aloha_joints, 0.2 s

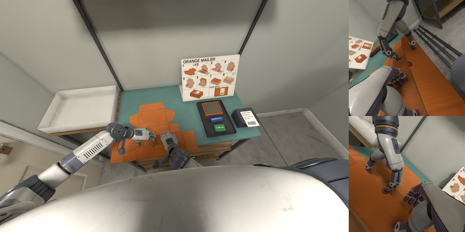R joints -14 12 -45 115 -31 -54 39, 362 5 897, 24 7 -97, 94 25 25, 53, tips 21 6 125, 21 74 125, 4 74 125, -12 75 122, -27 77 109. L joints 20 43 -52 100 71 -54 -52, 396 126 866, 1 -1 -100, -9 100 -1, 71, tips 16 -3 124, 20 -90 125, 4 -88 124, -12 -90 122, -27 -89 109. Torso joints 869. Base. Head -9 57. Camera 116 -11 1567, 54 -8 -84, -15 -99 0
[0.347, 0.742, -0.913, 1.748, 1.236, -0.938, -0.913, 0.74, 0.016, -0.003, 0.124, 0.020, -0.090, 0.125, 0.004, -0.088, 0.124, -0.012, -0.090, 0.122, -0.027, -0.089, 0.109, -0.243, 0.204, -0.789, 2.008, -0.545, -0.941, 0.682, 0.55, 0.021, 0.006, 0.125, 0.021, 0.074, 0.125, 0.004, 0.074, 0.125, -0.012, 0.075, 0.122, -0.027, 0.077, 0.109, 0.869, 0.000, 0.000, 0.000, -0.151, 1.001]

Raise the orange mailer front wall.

[0.340, 0.737, -0.919, 1.725, 1.237, -0.931, -0.930, 0.71, 0.015, -0.006, 0.125, 0.021, -0.088, 0.125, 0.004, -0.089, 0.125, -0.012, -0.090, 0.122, -0.027, -0.091, 0.109, -0.281, 0.217, -0.814, 2.095, -0.582, -0.992, 0.674, 0.51, 0.020, 0.011, 0.125, 0.021, 0.074, 0.125, 0.004, 0.074, 0.125, -0.012, 0.074, 0.121, -0.027, 0.076, 0.109, 0.869, 0.000, 0.000, 0.000, -0.150, 1.000]
